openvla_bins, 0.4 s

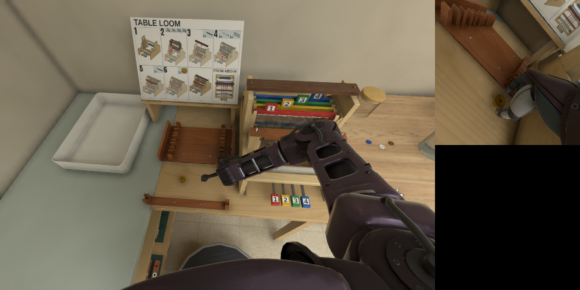R 17 104 766, 0 56 83, -5 -83 56, 22, tips 12 15 105, 12 63 105, 5 36 63, -8 34 56, -18 32 50. Base. Head -10 56. Camera 1486, 0 -56 -83

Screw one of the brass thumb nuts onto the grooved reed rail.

128 134 139 128 128 128 36 128 132 128 128 125 128 128 128 128 128 128 128 128 128 128 128 128 128 128 128
